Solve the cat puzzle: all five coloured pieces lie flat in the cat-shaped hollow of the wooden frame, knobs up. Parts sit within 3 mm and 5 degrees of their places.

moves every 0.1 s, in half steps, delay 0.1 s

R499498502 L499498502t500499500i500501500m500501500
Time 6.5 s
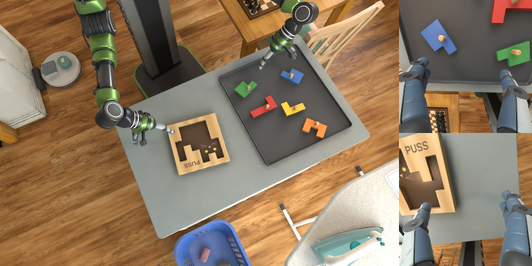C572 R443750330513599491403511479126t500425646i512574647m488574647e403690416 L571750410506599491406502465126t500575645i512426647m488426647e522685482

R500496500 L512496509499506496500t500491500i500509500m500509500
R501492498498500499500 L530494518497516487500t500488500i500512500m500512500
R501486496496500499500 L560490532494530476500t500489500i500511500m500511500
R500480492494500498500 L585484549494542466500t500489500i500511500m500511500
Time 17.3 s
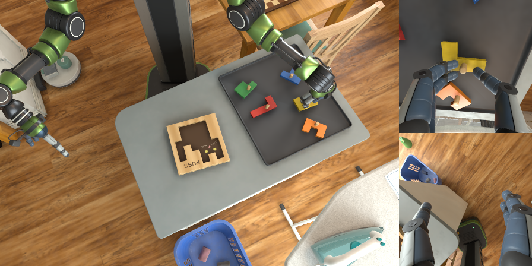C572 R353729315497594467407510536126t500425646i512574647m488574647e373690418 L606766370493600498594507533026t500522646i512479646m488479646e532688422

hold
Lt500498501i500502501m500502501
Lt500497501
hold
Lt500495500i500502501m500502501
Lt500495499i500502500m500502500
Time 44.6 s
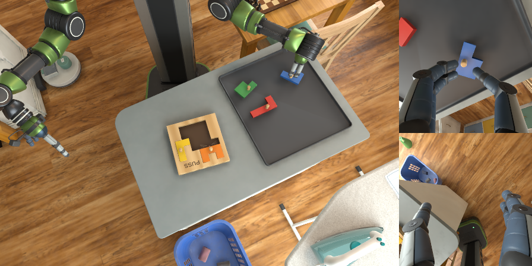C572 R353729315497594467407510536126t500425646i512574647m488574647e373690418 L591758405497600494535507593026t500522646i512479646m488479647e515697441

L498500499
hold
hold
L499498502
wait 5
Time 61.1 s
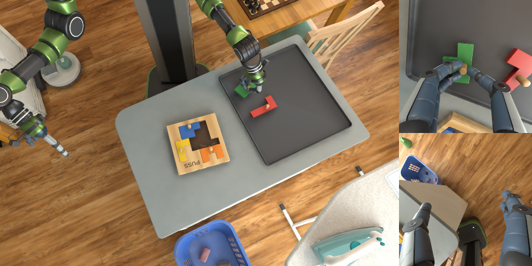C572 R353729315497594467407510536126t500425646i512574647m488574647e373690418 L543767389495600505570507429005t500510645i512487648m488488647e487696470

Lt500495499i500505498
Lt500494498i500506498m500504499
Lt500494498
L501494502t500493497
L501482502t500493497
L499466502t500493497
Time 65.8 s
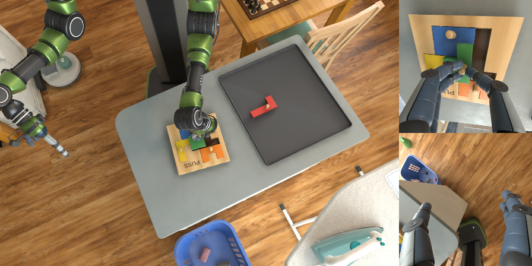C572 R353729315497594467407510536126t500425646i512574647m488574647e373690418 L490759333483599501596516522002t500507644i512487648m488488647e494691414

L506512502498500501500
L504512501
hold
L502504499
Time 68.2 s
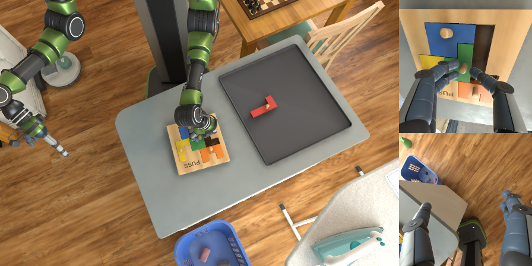C572 R353729315497594467407510536126t500425646i512574647m488574647e373690418 L490761333484599494596517521024t500519645i512478647m488479647e495693419

L588442550452480477500t500502500
L619450568445476473500
L643462576455472476500
L657472580472472480500
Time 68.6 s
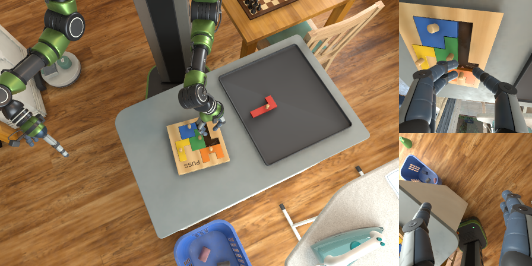C572 R353729315498594467407510536126t500425646i512574647m488574647e373690418 L504752340498595469595511528026t500522645i512478647m488479647e499698442

L663484579489472485500
L666496578501474488500
L666506576517474496500
L662514575531476508500
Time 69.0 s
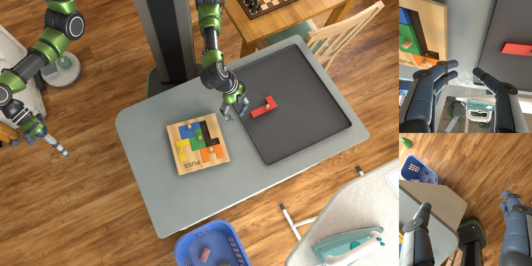C572 R353729315498594467407510536126t500425646i512574647m488574647e373690418 L531750353510592463591506541027t500522645i512478647m488479647e500699452

L648522567541480519500
L628526558545484526500
L600528544539488526500
L574528532531490523500
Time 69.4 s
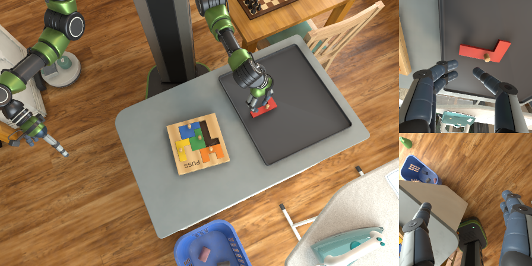C572 R353729315498594467407510536126t500425646i512574647m488574647e373690418 L554754364503599484585506552027t500522645i512478647m488479647e504698441

L548524523521494516500
L529518514
L514510510
hold
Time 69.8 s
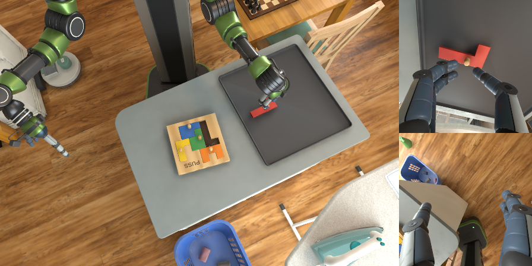C572 R353729315497594467407510536126t500425646i512574647m488574647e373690418 L562758367494600496583507555027t500522645i512478647m488479647e509697436

hold
hold
hold
hold
hold
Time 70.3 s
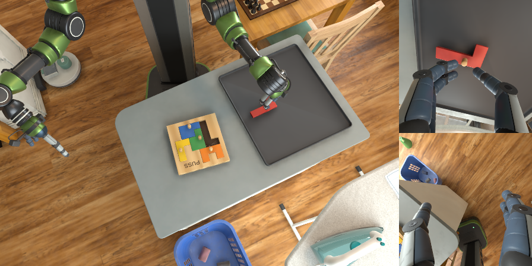C572 R353729315497594467407510536126t500425646i512574647m488574647e373690418 L562758368494600496583507555027t500522645i512478647m488479647e509697436

L498500501
hold
hold
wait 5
L501514502
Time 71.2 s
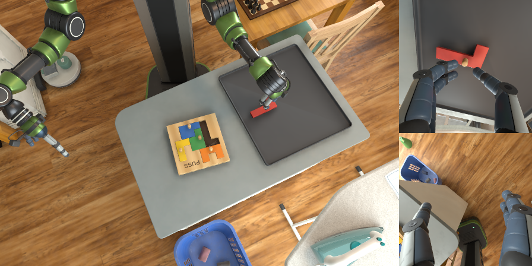C572 R353729315497594467407510536126t500425646i512574647m488574647e373690418 L562758368494600496583507555027t500522645i512478647m488479647e509697436

L501528502
L501538502
L499538502
L499532502
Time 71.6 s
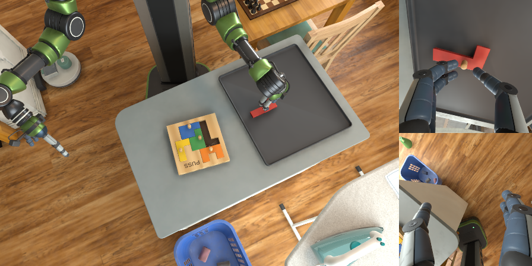C572 R353729315497594467407510536126t500425646i512574647m488574647e373690418 L562764368494600496583507555027t500522645i512478647m488479647e509697435

L499522502
L499510502500500500500
hold
L499500502
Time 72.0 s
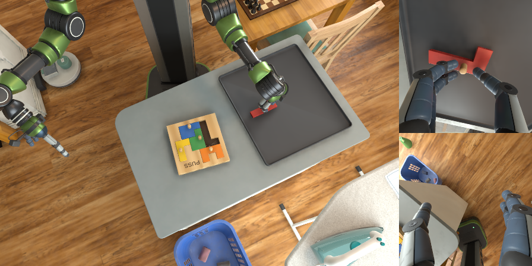C572 R353729315497594467407510536126t500425646i512574647m488574647e373690418 L562766368494600496583507556027t500522645i512478647m488479647e509697435

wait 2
Lt500498501i500502501m500502501
hold
Lt500497501i500502501
Lt500496500i500502501m500503500
Lt500495500i500503501m500503500
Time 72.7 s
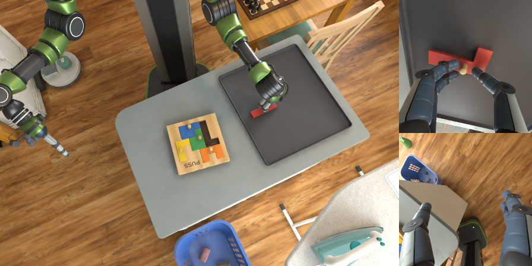C572 R353729315497594467407510536126t500425646i512574647m488574647e373690418 L562767368494600496583507556022t500519646i512480648m488481648e509697435

Lt500495499i500503500m500504500
Lt500495499i500504499m500504500
Lt500495499i500505499m500504499
Lt500495499m500504499
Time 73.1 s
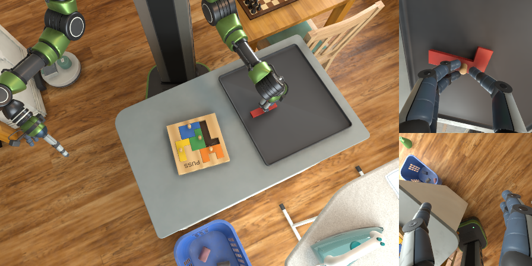C572 R353729315497594467407510536126t500425646i512574647m488574647e373690418 L562767368494600496583507556013t500514646i512483648m488484648e509697435

Lt500495499i500504499m500504499
Lt500495499i500504499m500504499
Lt500495499i500504499
Lt500495498i500504499m500503499
Lt500494498i500504499m500503499
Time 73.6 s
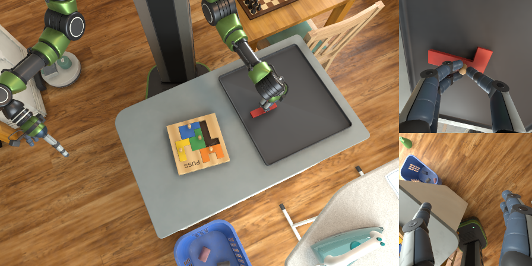C572 R353729315497594467407510536126t500425646i512574647m488574647e373690418 L562767368494600496583507556004t500509645i512487647m488488647e509697435

L499492502t500494498m500503500
L499482502t500493497i500505499
L499466502t500493497
L499450502t500493497i500506498m500505499
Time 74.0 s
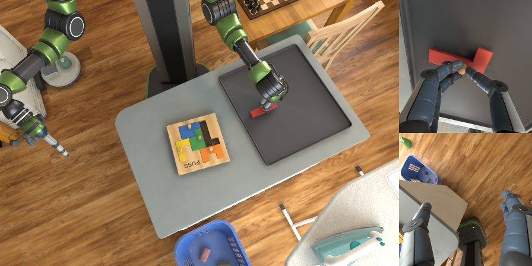C572 R353729315497594467407510536126t500425646i512574647m488574647e373690418 L562765368494600496583507556003t500507644i512486648m488488648e509697435

L501444502
L501448502
L499462504
L499478502
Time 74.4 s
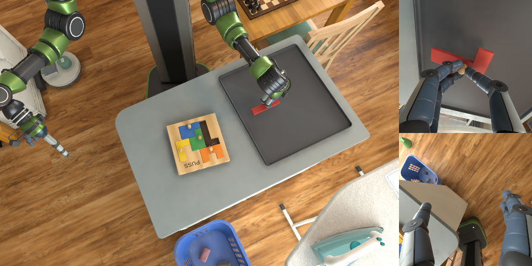C572 R353729315497594467407510536126t500425646i512574647m488574647e373690418 L562756368494600496583507556002t500506644i512486648m488489648e509697436

hold
hold
hold
hold
L481486493495508495500
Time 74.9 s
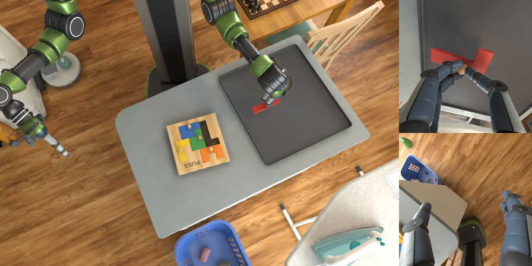C572 R353729315497594467407510536126t500425646i512574647m488574647e373690418 L562755368494600496583507556002t500506644i512486648m488489648e509697436

L459476483490520489500
L431468470479536476500
L409464460468550465500
L390466453459564460500
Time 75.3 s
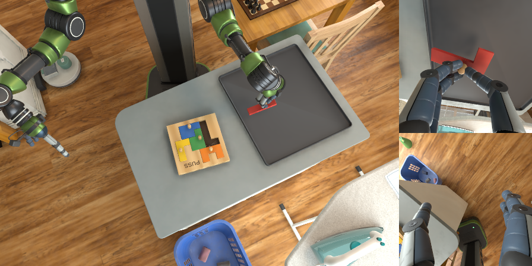C572 R353729315497594467407510536126t500425646i512574647m488574647e373690418 L554751363504599487591501541002t500506644i512486648m488489648e503698443

L377470448457576460500
L369478439467586467500
L364484434480592472500
L363492430491596477500
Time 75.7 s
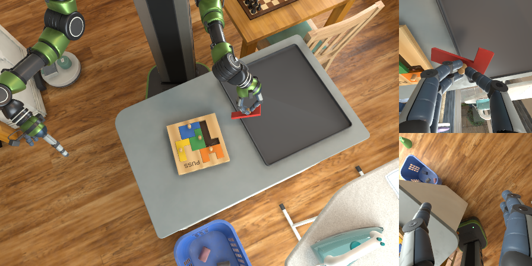C572 R353729315497594467407510536126t500425646i512574647m488574647e373690418 L536747354513593467599487504002t500506644i512486648m488489648e499699456

L365498430501598480500
L372506434517596484500
L382510437534590488500
L398514441553584493500
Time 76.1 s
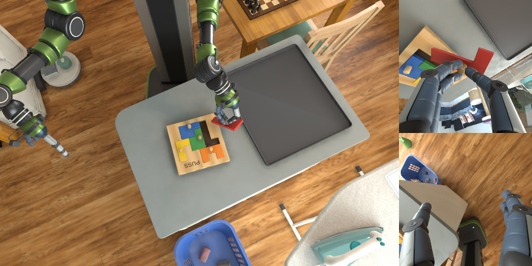C572 R353729315497594467407510536126t500425646i512574647m488574647e373690418 L512747341504595468582478446002t500506644i512486648m488489648e500699455

L413520446571576498500
L431524453576566503500
L445528463571556506500
L465536476550538505500
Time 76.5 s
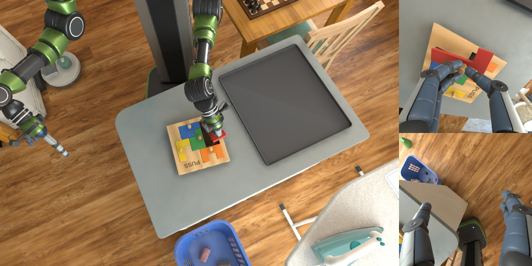C572 R353729315497594467407510536126t500425646i512574647m488574647e373690418 L499752334499600507554507416001t500506644i512486648m488489648e498697431

L480540489528524503500
L492538500
L499528504
L501516502
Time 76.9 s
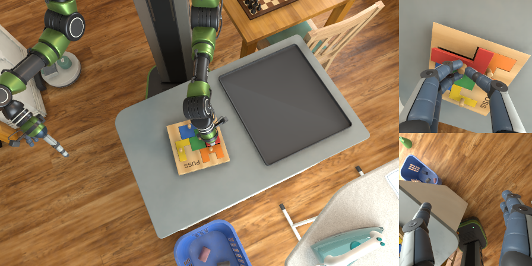C572 R353729315497594467407510536126t500425646i512574647m488574647e373690418 L496758333499598520545518413001t500506644i512486648m488489648e497694423

L502508501499500502500
hold
hold
hold
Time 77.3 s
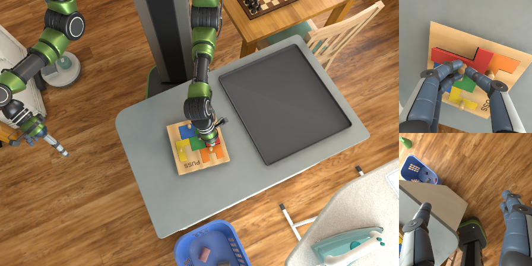C572 R353729315497594467407510536126t500425646i512574647m488574647e373690418 L496760332498598520545519412001t500506644i512486648m488489648e497694423

hold
hold
hold
L501498502
L501498502
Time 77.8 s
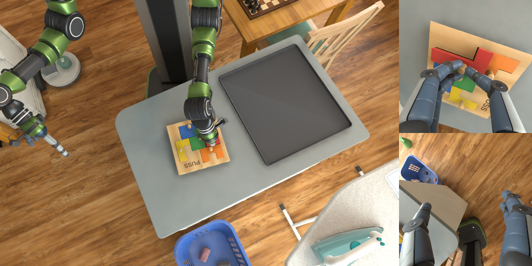C572 R353729315497594467407510536126t500425646i512574647m488574647e373690418 L496759332498598520545518412001t500506644i512486648m488489648e497694423

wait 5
L501498502
hold
hold
L499502504
L499508504502500499500
L499510504
L499510502
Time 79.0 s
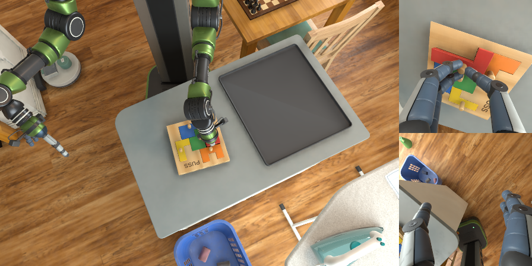C572 R353729315497594467407510536126t500425646i512574647m488574647e373690418 L496760333498598521545519413001t500506644i512486648m488489648e497694423

L498506501
L498504501499500502500
L498502501499500504500
L501502502498500508500
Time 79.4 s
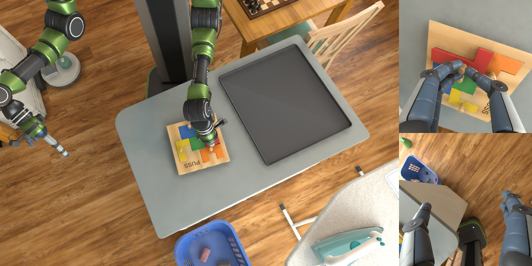C572 R353729315497594467407510536126t500425646i512574647m488574647e373690418 L496762333498598521545519413001t500506644i512486648m488489648e497694423

L503504503497500510500
L505506503497500510500
L505510503
L503512503
